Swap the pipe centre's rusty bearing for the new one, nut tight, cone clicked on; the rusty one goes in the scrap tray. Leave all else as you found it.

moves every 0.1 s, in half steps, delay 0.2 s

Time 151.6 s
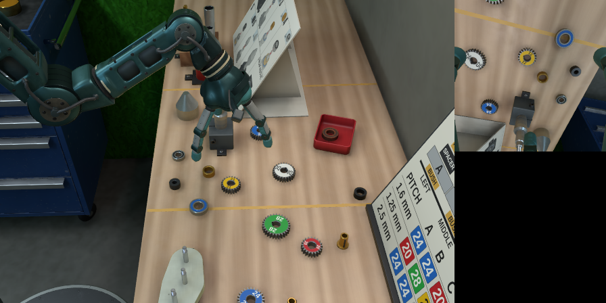C543 R495673448500600500404500528148t500415652i573542652m427542652e418637437

hold
hold
hold
hold
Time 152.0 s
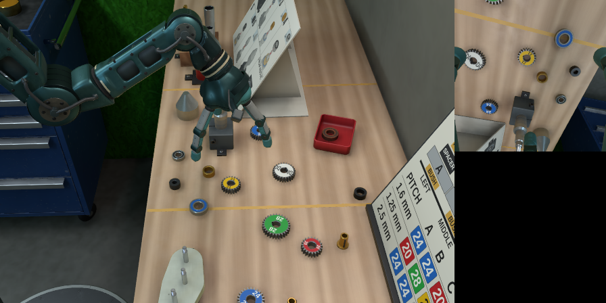C543 R494672448500600500404500528148t500415652i573542652m427542652e418637437

R490500493500498500500t500507500i495497500m505497500
R479498485500496500500t500512500i490494500m510494500
R465500476500494500500t500512500i490494500m510494500
R462500471500492500500t500509500i490494500m510494500
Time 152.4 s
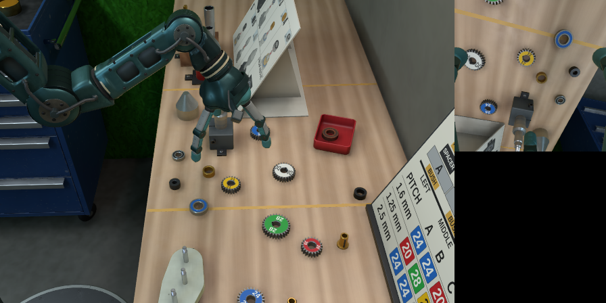C543 R493673446500600500404500526140t500422653i568539653m432539653e416638436

R458500469500492500500t500506500i490494500m510494500
R460500470500492500500t500505500i490494500m510494500
R460506470500492500500t500505500i490494500m510494500
R462514471499492502500t500507500i490494500m510494500
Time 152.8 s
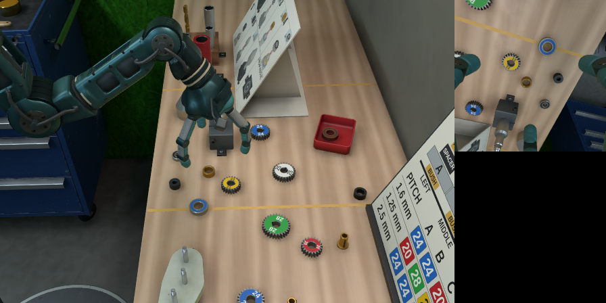C543 R484673440501600500402500521114t500432653i555532653m445532653e407642432

R472528481t500508500i490494500m510494500
R485542490500498500500t500508500i490494500m510494500
R495550497t500508500i490494497m510494497
R500552500t500509500i490494493m510494493
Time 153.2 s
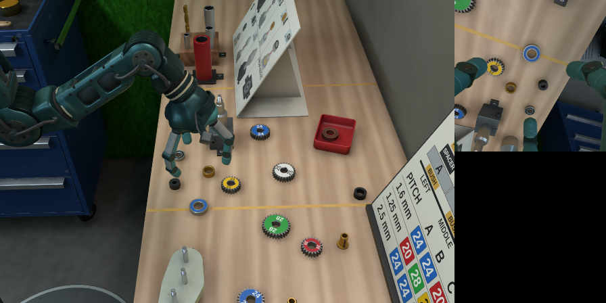C543 R478678436500600500401500517091t500441653i544525653m456525653e400644430

R500552500t500509500i490494489m510494489
R500554500t500509499i495497493m505497493
R500552500t500512494i496498494m504498494
R500552500t500512490i497498495m503498495
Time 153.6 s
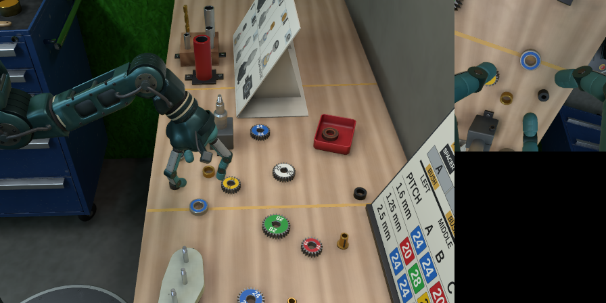C543 R478690436500600500401500517065t500451653i532518643m468518643e396645429

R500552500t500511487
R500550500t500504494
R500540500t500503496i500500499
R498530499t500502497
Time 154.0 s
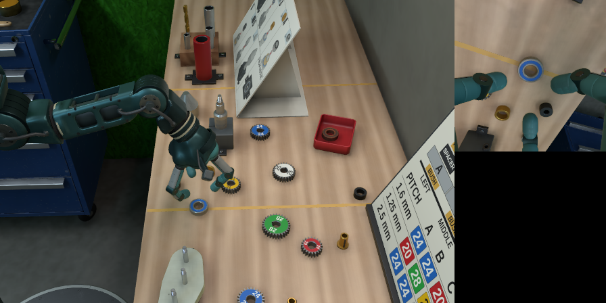C543 R478701436500600500401500517051t500465640i528516638m471516638e395645429

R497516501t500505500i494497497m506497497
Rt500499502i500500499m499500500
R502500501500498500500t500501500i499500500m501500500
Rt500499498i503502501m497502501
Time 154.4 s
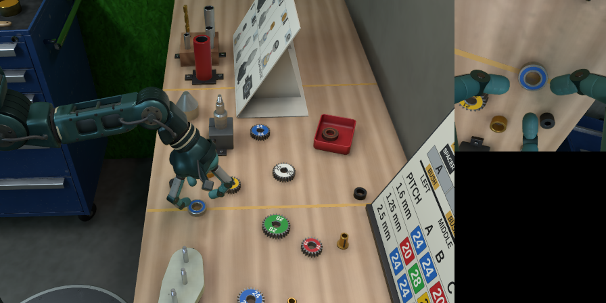C543 R478705436500600500401500517045t500467640i526515637m474515637e395645429

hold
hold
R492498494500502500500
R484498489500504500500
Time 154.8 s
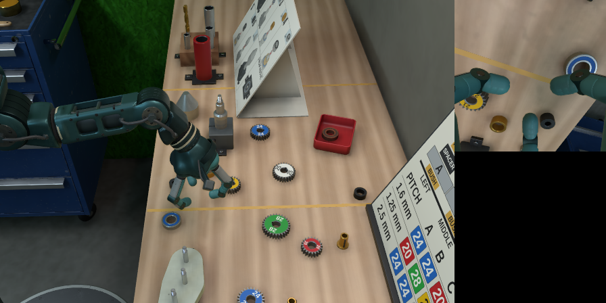C543 R478705436500600500401500516049t500467638i528516637m471516638e395645429

R470500480500506500500
R456500472500508500500
R450500467500510500500
R451500469500510500500
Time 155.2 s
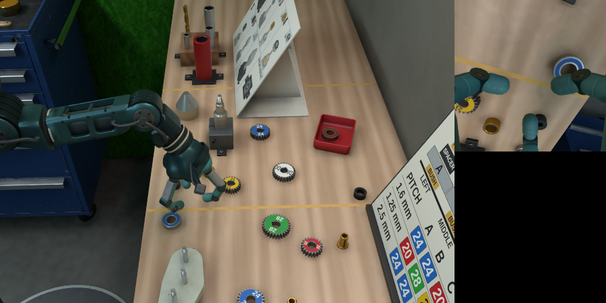C543 R472705432500600500402500520050t500467638i529517638m471517638e389646428

R464500478500508500500
R479500485
R490502493
hold
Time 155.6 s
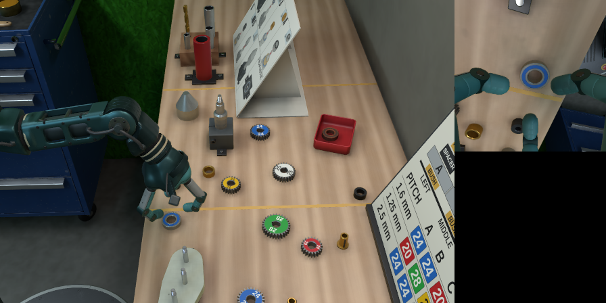C543 R464705427500600500403500526050t500467638i529517638m471517638e381646427

hold
hold
R500506500
R500516500
R501530498
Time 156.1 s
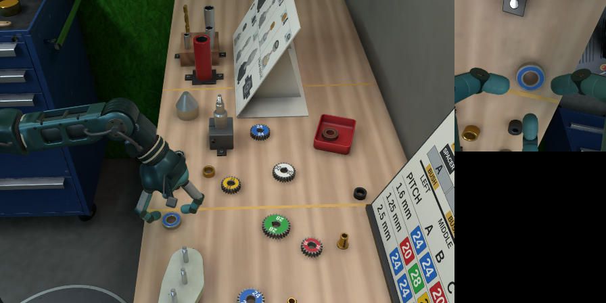C543 R463705426500600500403500526050t500467638i529517638m471517638e380646427

R498540499
R500540500
R500532500
R500522500
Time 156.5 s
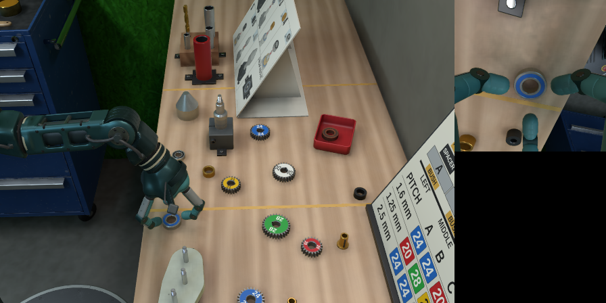C543 R463712426500600500403500526050t500467638i529517638m471517638e381646427

R500516500
R500510500
hold
hold
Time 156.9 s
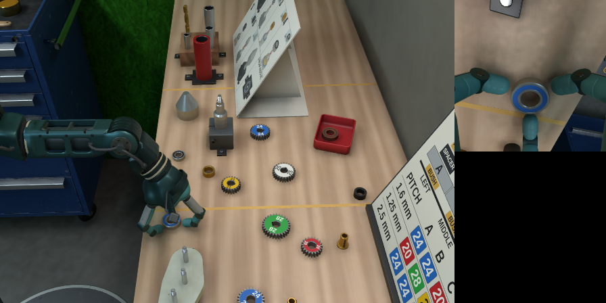C543 R464717426500600500403500526049t500467638i529517637m471517638e382646427

Rt500505499i496497499m504498499
hold
hold
Ri495497499m505497499
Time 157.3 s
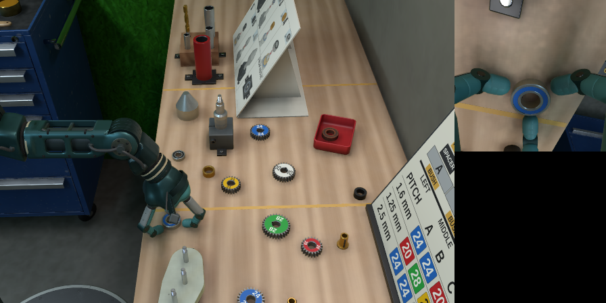C543 R463717426500600500403500526044t500470637i526515637m473515637e382646427

Rt500506500
Rt500507500i499500500m502499500
Rt500505497i495497497m505497497
Rt500511493i485491490m515492490
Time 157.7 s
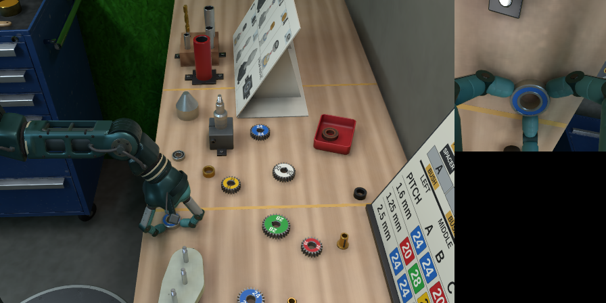C543 R464717426500600500403500526038t500474637i524514637m476514637e382646427

Rt500515489i477487483m522488484
Rt500512493i481489488m517490489
R500492500t500512493
R500482500m518490488
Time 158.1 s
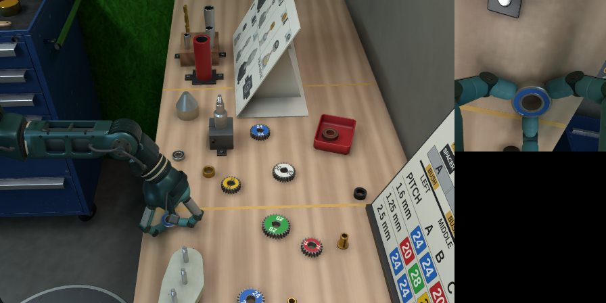C543 R463717426500600500403500526035t500476635i523513635m477513636e382646427

R500462500t500512493i481489488m519490488
R500436500i480489487m519490487
R500416500t500515491i478488485m521489485
R500402500t500516490i476487483m523487483
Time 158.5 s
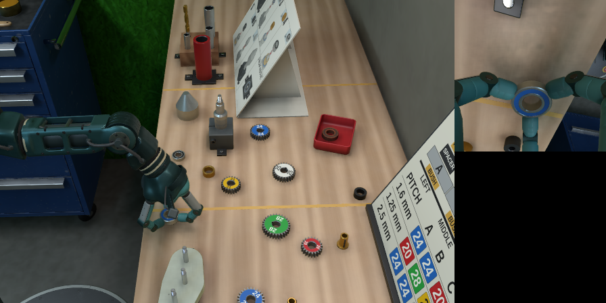C543 R463709426500600500403500526035t500476635i523513635m477513636e380646427

R502396504i476487482m524487482
R506394512m524487482
R514408532i476487483m524487482
R525430559501496503500
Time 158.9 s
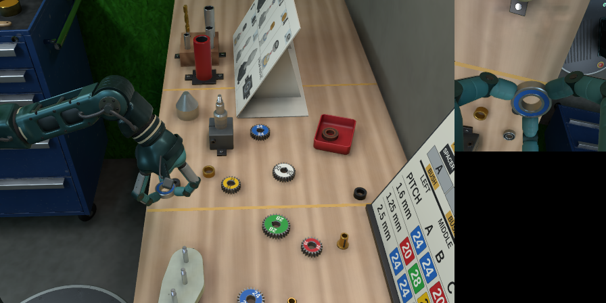C543 R464687427501600500403501526034t500476635i523513635m477513636e382646427

R535456583501494503500
R539480595500494500500i476487483m524488482
R541494599500496500500i476488483m524488482
R541498599500494500500i476488483m524488482
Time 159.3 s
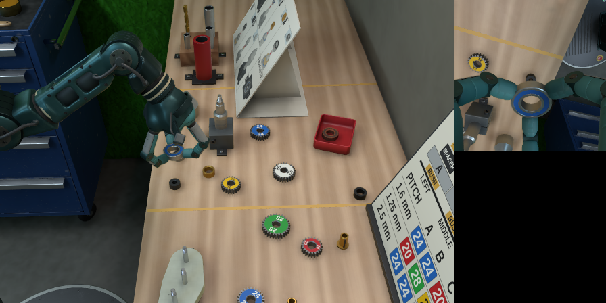C543 R470677443500600500403500522034t500476635i523513635m477513636e394645431

R541500599500494500500i476488483m524488482
R539500598500494500500i476488483m524488482
R538498599503494499500i476488483m524488482
R540498601503494499500i476488483m524488482
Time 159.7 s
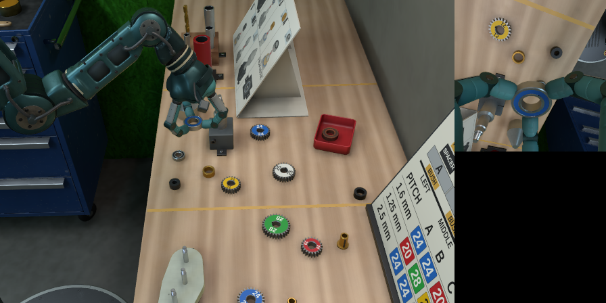C543 R479677464500600499402500518034t500476635i523513635m477513636e407641440

R539500595i476488483m524488482
R535500587501496498500i476488483m524488482
R529498571501494498500i476488483m524488482
R519498547i476488483m524488482
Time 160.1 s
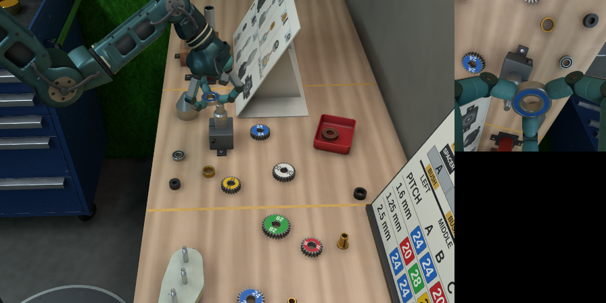C543 R488677485500600500401500515034t500476635i523513635m477513636e417634452

R510498524i476488483m525488482
Ri476488483m525488482
R500498500i476488483m525489482
Ri476488483m525489481
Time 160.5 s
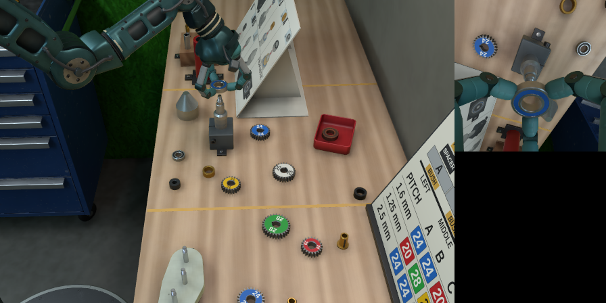C543 R490676492500600500401500513034t500476635i523513635m477513636e421631456

R500500500i476489483m525489481
R500506500t500520487i472486478m529486476
R502518501t500521486i471486477m530486475
R500530500i471485476m530486474
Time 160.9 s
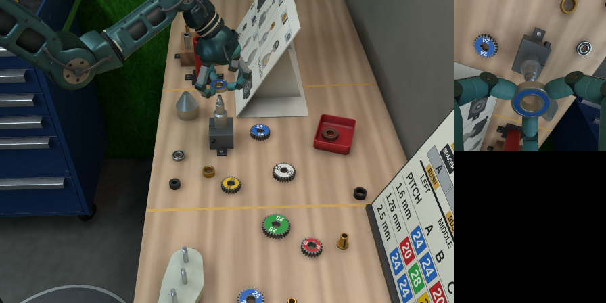C543 R490677492500600500401500513034t500476635i523513635m477513636e420631456

R500540500i471486477m530486474
R500544500i471486477m530486474
R500536500i471486477m530486474
R500528500i471486477m530486474
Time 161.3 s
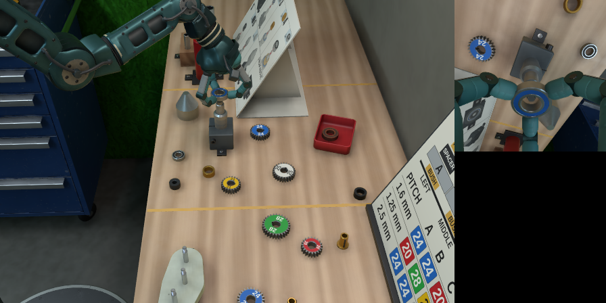C543 R491685492500600500401500513034t500476635i522513635m477513635e420632455

R500524500i471486477m530486474
R500522500i471486477m530486474
R500522500i470486477m530486474
R500526500i470486477m530486474
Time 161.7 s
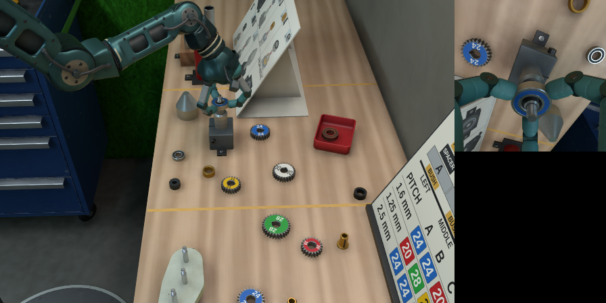C543 R491690492500600500401500513034t500476635i523513634m477513635e420632455

R500534500i471486478m530486474
R500538500t500521486m527484479
R500544500m526485482
R501536498
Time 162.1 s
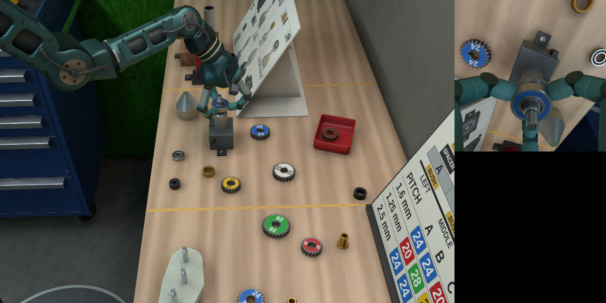C543 R490693492501600501401501513033t500476635i522513633m479512631e420631455

R503518499t500516492i479488485m520488487
hold
hold
Rt500516490i479488483
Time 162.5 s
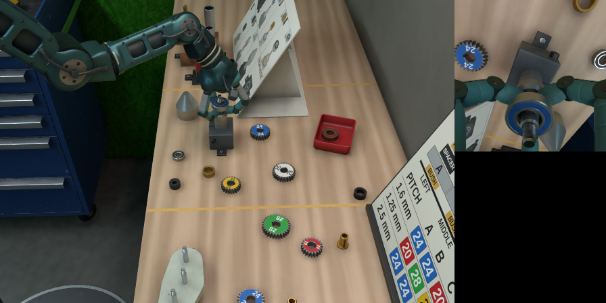C543 R490695492502600501401501513016t500484632i515508630m486508629e420632455

hold
R503518499t500508495i488493492m511493493
R503510499t500499500i499500500m501499500
R503506499i501500500m500500501
Rt500498500m499501500
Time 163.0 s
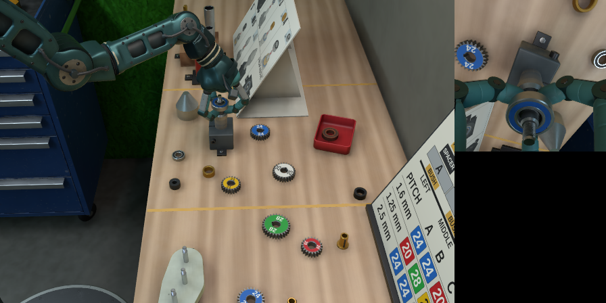C543 R490695492501600501401501513016t500484632i515508631m486508630e420632455

R503498499t500497501i502501500m498501500
R501486498t500496502i502501501m498501500
R501474498t500495501i503502501m497502500
R498462499t500497500
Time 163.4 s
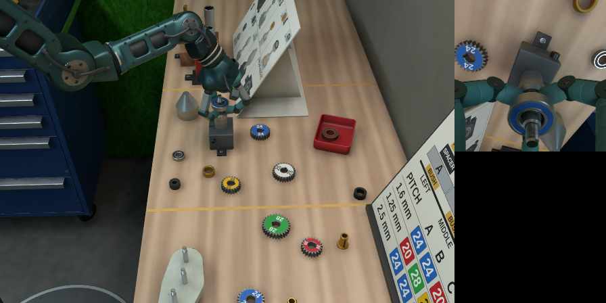C543 R491694492500600500401500513020t500482632i516509631m484509631e420632455

R498460499i502501500
R497468501i500500499
R499480502
R500490500t500501500m501500500
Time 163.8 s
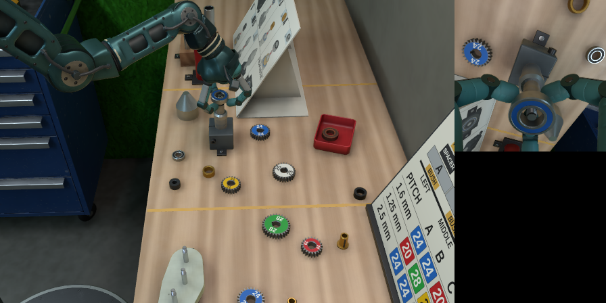C543 R490687492500600500401500513026t500478632i519511632m482510631e419632455

hold
hold
hold
Rt500500504i501500505m499501506
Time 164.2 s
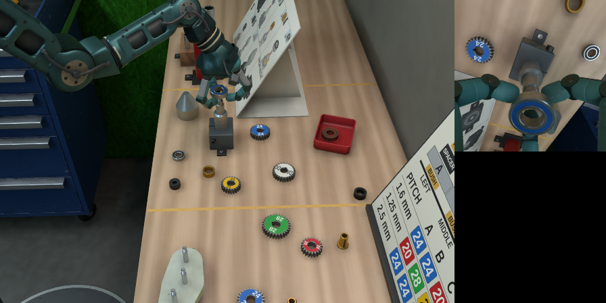C543 R490685492500600500401500513025t500479632i519511631m482510631e420632455

hold
hold
Rt500504499i496498499m504498498
Rt500512493i485491490m515491489
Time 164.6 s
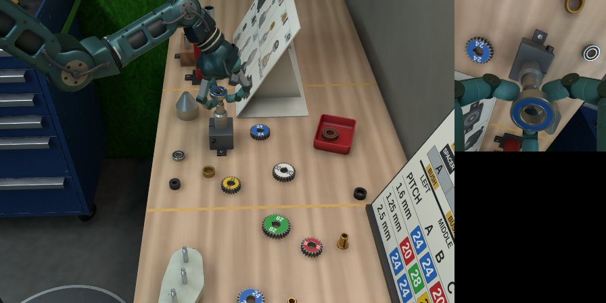C543 R490685492500600500401500513028t500478636i520511636m481511637e420632455

Rt500516490i481489485m520489484
R500502500t500509495i488493492m512493492
R500506500t500490506i509505507m491505507
R500514500t500487507i511506508m489506508
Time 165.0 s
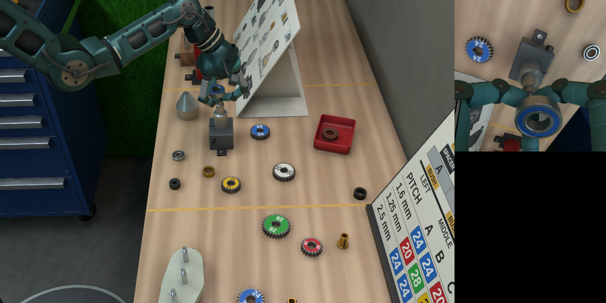C543 R490685492500600500401500513006t500489631i510506630m490506630e420632455

R500518500t500486507i512507508m487507508
Rt500495502i505503503m494503503
R500502500t500501500i500500499m500500499
Rt500503499
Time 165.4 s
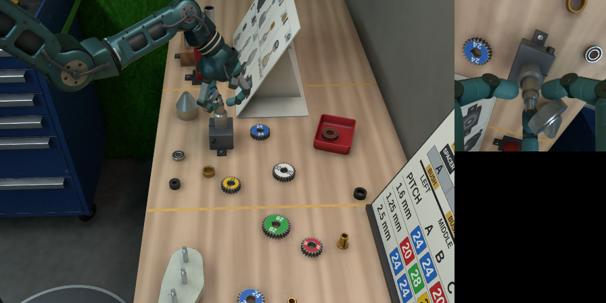C543 R490688492500600500401500513032t500476638i521512638m479512638e419632455

Ri498499499
hold
hold
hold
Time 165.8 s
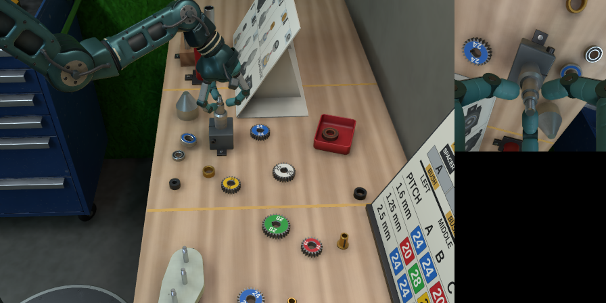C543 R490688492500600500401500513027t500478637i519511637m481511636e419632455

hold
hold
hold
R500490500500504500500t500496500i504502500m497502500
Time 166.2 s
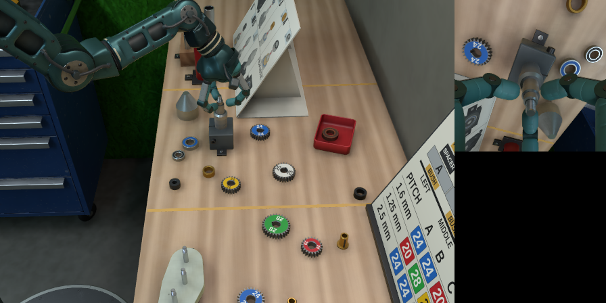C543 R490688492500600500401500513027t500478637i519511637m481511636e419632455

R500478500500510500500t500490500i509505500m492505500
R500460500500520500500t500489501i510506501m491505501
R496448499500528500500
R482454497500534500500m496502501
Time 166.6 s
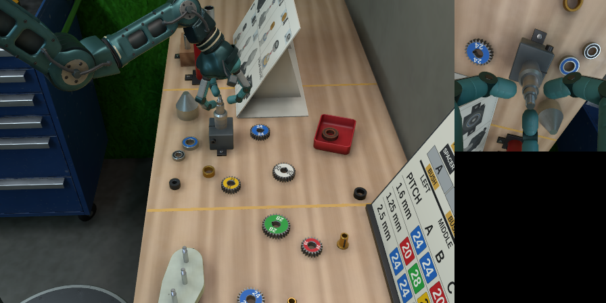C543 R490683492500600500402500521041t500470637i525514637m475514637e420631456

R469470496499536502500
R457486492499538502500
R451496490500538500500
R449502489500538500500
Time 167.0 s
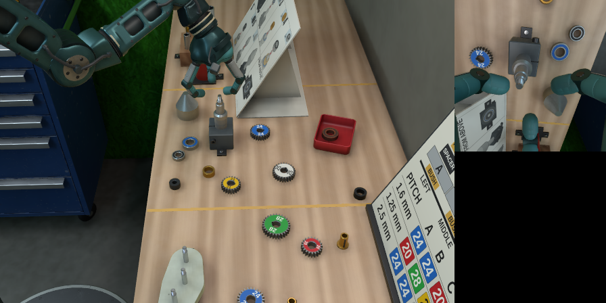C543 R484676491500600500411500546049t500467638i529517638m472516637e418632458

R451504490499538502500
R454512493499538502500
R460530492499536502500
R475564495499530502500
